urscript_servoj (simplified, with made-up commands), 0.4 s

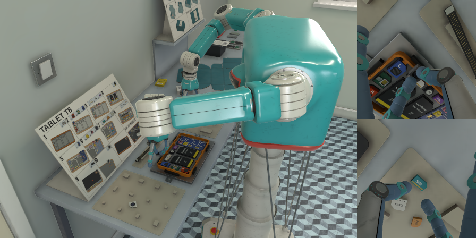R joints 50 72 -79 119 67 -65 -101, 342 -334 41, 0 0 -100, -95 30 0, 22, tips 0 -18 123, 92 0 112, 0 18 123, -96 0 108. L joints 81 30 -97 93 -97 65 69, 412 78 61, -1 -1 -100, 98 -22 -1, 5, tips 0 9 123, 78 0 121, 0 -9 123, -76 0 121. Torso joints 513. Base. Camera 195 958 837, 13 -81 -57, -99 -15 -1
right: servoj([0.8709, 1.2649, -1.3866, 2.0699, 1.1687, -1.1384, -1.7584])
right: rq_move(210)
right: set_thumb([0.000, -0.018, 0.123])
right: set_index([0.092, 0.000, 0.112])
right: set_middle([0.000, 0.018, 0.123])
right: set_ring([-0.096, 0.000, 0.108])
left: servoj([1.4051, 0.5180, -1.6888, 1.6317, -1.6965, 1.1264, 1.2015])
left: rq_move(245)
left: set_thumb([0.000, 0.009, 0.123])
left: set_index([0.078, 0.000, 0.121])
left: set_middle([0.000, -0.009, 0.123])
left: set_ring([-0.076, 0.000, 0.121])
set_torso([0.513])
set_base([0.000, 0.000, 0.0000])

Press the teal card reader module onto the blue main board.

right: servoj([0.8727, 1.2672, -1.3856, 2.0728, 1.1709, -1.1399, -1.7580])
right: set_thumb([0.000, -0.017, 0.123])
right: set_index([0.096, 0.000, 0.108])
right: set_middle([0.000, 0.017, 0.123])
right: set_ring([-0.096, 0.000, 0.109])
left: servoj([1.4526, 0.2708, -1.6805, 1.5661, -1.6972, 1.1605, 1.3465])
left: rq_move(255)
left: set_thumb([0.000, 0.000, 0.118])
left: set_middle([0.000, 0.004, 0.115])
left: set_ring([-0.075, 0.000, 0.121])
set_torso([0.512])
set_base([0.000, 0.000, 0.0001])
